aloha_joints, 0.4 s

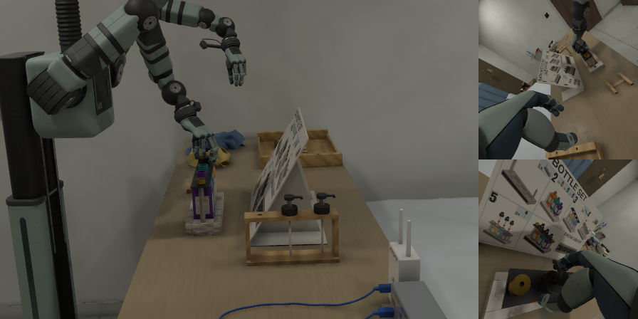R joints 132 -12 53 117 68 -5 65, 423 -47 158, 0 1 -100, 80 -60 -1, 46, tips 13 10 104, 20 69 106, 5 69 105, -8 34 55. L joints 166 46 -4 94 10 -56 -90, 468 363 310, 0 -1 -100, -50 87 -1, 41, tips 13 -12 104, 19 -66 106, 5 -66 106, -8 -34 56. Torso joints 751. Base. Camera 726 -1743 603, -12 96 -26, 99 11 -5
[2.898, 0.796, -0.066, 1.644, 0.175, -0.973, -1.566, 0.51, 0.013, -0.012, 0.104, 0.019, -0.066, 0.106, 0.005, -0.066, 0.106, -0.008, -0.034, 0.056, 2.298, -0.211, 0.930, 2.045, 1.182, -0.080, 1.133, 0.58, 0.013, 0.010, 0.104, 0.020, 0.069, 0.106, 0.005, 0.069, 0.105, -0.008, 0.034, 0.055, 0.751, 0.000, 0.000, 0.000]

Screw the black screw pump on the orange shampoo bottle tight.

[2.898, 0.796, -0.065, 1.644, 0.175, -0.973, -1.566, 0.52, 0.013, -0.012, 0.104, 0.019, -0.066, 0.106, 0.005, -0.066, 0.105, -0.008, -0.034, 0.056, 2.399, -0.149, 0.983, 2.082, 1.177, -0.126, 1.038, 0.58, 0.013, 0.010, 0.104, 0.020, 0.069, 0.106, 0.005, 0.069, 0.105, -0.008, 0.034, 0.055, 0.751, 0.000, 0.000, 0.000]
